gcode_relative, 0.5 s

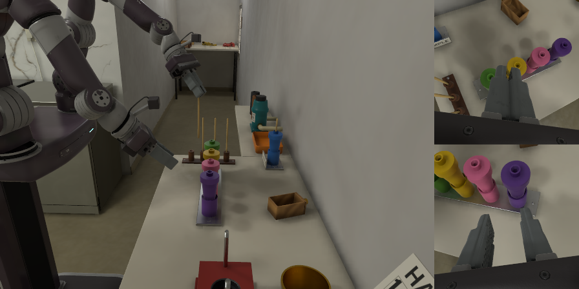R 454 -188 178, 65 26 -71, 38 -93 1, 34. L 516 44 297, 56 -36 -75, -55 -83 -1, 4. Base. Camera 581 -889 519, -1 92 -39, 100 2 2

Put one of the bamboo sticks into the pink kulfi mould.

T1 G91 G1 X-0.3 Y-0.3 Z0.1 A0.5 B-0.1 C-0.1 S34.4
T2 G91 G1 X38.5 Y-122.0 Z12.0 A-0.4 B0.3 C-10.3 S0.0
